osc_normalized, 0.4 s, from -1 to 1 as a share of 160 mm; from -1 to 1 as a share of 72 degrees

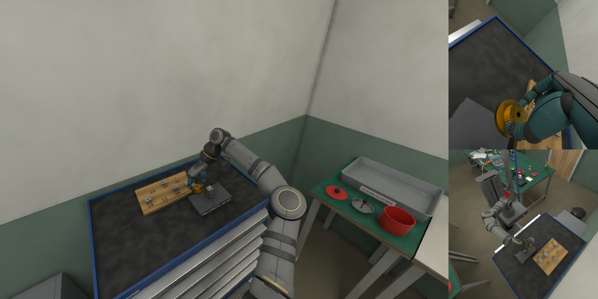R 492 -103 114, 0 1 -100, 20 98 1, 14, tips 13 20 104, 13 57 105, 6 37 53. Base. Camera 13 106 606, 69 -49 -53, -58 -82 0

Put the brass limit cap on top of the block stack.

[-0.015, -0.209, -0.002, 0.001, -0.002, 0.185, 1.00, 0.000, 0.000, 0.000, 0.000, 0.000, 0.000, 0.000, 0.000, 0.000, 0.000, 0.000, 0.000]
